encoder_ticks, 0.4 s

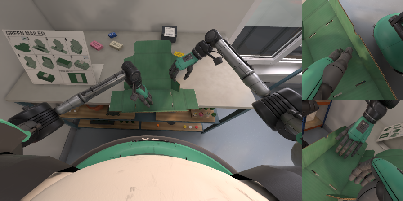R joints 46 30 -43 73 85 -89 -75, 473 -135 906, -8 0 -100, -21 98 1, 42, tips 15 18 125, 21 74 125, 4 75 125, -13 77 121, -28 79 109. L joints 33 30 -57 101 45 -90 -26, 362 104 834, -10 52 -85, -14 84 53, 25, tips 56 -104 74, 27 -143 96, 6 -144 111, -18 -145 98, -39 -121 88. Torso joints 348. Base. Head 2 60. Camera 79 4 1386, 47 2 -88, 4 -100 0
2569,2389,1562,2874,3017,1038,1189,42,15,18,125,21,74,125,4,75,125,-13,77,121,-28,79,109,2428,2387,1404,3193,2560,1025,1747,25,56,-104,74,27,-143,96,6,-144,111,-18,-145,98,-39,-121,88,348,0,0,2048,2072,2731

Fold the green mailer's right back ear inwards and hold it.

2570,2390,1562,2871,3015,1039,1185,38,15,22,124,21,71,125,4,74,125,-13,73,121,-27,76,109,2431,2372,1389,3160,2548,1025,1743,29,56,-103,74,27,-143,96,3,-155,100,-18,-145,98,-40,-123,85,347,0,0,2048,2072,2730
